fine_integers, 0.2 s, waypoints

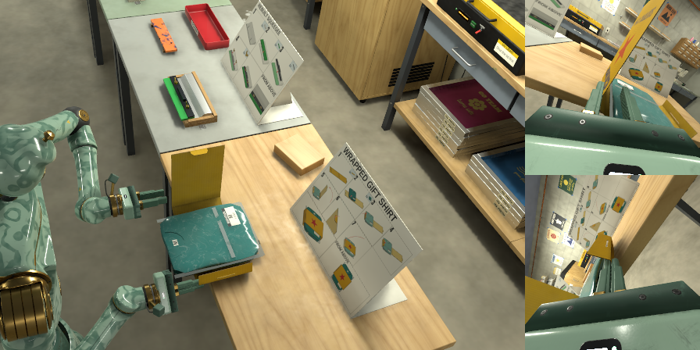R 522 -106 14, 100 -2 -1, -2 -67 -75, 0. L 494 182 85, 100 -4 -1, -4 -96 26, 30. Base. Camera 228 -954 1409, 32 61 -72, 92 -37 10
52242,-10613,1438,-17254,7954,-17329,41,49417,18158,8517,20785,2332,20462,3040,0,0,0

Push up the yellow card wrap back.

52291,-10407,1587,-18229,6818,-18315,33,49482,18566,7965,19277,4751,18911,7040,-26,2,0
